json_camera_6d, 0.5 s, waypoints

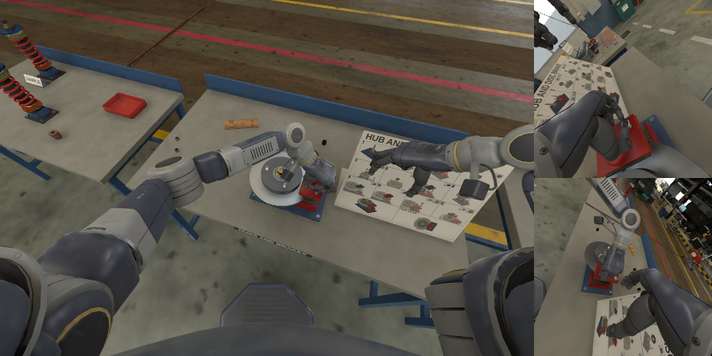R 308 6 522, 0 54 84, -71 -59 38, 82, tips 15 -2 125, 24 95 126, 6 95 126, -10 40 66, -22 39 59. L 170 41 706, 5 55 83, -94 -27 23, 7, tips 17 -30 107, 18 -61 108, 7 -44 65, -10 -42 58, -22 -41 53. Base. Head 0 57. Camera 756, 0 -54 -84
{"right": {"position": [0.308, 0.006, 0.522], "rotation": [-0.704, 0.600, -0.380, -0.710, -0.593, 0.381], "gripper": 0.082, "thumb": [0.015, -0.002, 0.125], "index": [0.024, 0.095, 0.126], "middle": [0.006, 0.095, 0.126], "ring": [-0.010, 0.040, 0.066], "little": [-0.022, 0.039, 0.059]}, "left": {"position": [0.170, 0.041, 0.706], "rotation": [-0.348, 0.792, -0.501, -0.936, -0.265, 0.231], "gripper": 0.007, "thumb": [0.017, -0.030, 0.107], "index": [0.018, -0.061, 0.108], "middle": [0.007, -0.044, 0.065], "ring": [-0.010, -0.042, 0.058], "little": [-0.022, -0.041, 0.053]}, "base": [0.000, 0.000, 0.000], "head": [0.002, 0.999]}

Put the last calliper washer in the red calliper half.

{"right": {"position": [0.308, 0.006, 0.522], "rotation": [-0.704, 0.599, -0.380, -0.710, -0.592, 0.382], "gripper": 0.082, "thumb": [0.015, -0.003, 0.125], "index": [0.024, 0.095, 0.126], "middle": [0.006, 0.095, 0.126], "ring": [-0.010, 0.040, 0.066], "little": [-0.021, 0.039, 0.059]}, "left": {"position": [0.171, 0.042, 0.709], "rotation": [-0.348, 0.792, -0.501, -0.936, -0.265, 0.231], "gripper": 0.000, "thumb": [0.016, -0.032, 0.105], "index": [0.018, -0.057, 0.106], "middle": [0.007, -0.044, 0.065], "ring": [-0.010, -0.043, 0.058], "little": [-0.021, -0.041, 0.053]}, "base": [0.000, 0.000, 0.000], "head": [0.001, 0.999]}
